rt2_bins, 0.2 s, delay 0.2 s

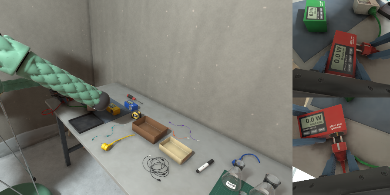R 578 49 23, 38 12 -92, 30 -95 0, 28. L 649 119 22, 23 -71 -67, -95 -30 -1, 60. Base. Camera -175 -1043 674, 82 37 -44, 45 -89 7

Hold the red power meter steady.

0 135 130 127 128 128 128 254 128 128 128 128 128 128 140 128 128 128
